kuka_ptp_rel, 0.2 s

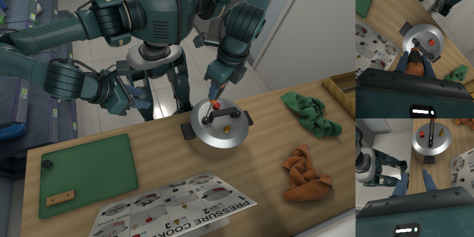R joints 112 82 -97 113 -43 79 -58, 366 -249 1128, -2 70 -71, 100 1 -1, 39. L joints 128 -1 -112 70 -47 86 76, 456 -50 1148, 0 0 -100, -26 97 0, 33. Torso joints 409. Base. Camera 677 -347 1552, -41 31 -86, 51 86 7

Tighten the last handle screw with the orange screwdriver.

L: PTP_REL {A1 1.88, A2 -1.19, A3 -3.26, A4 -0.44, A5 3.48, A6 -1.55, A7 20.72}
L: GRIP(0.4)
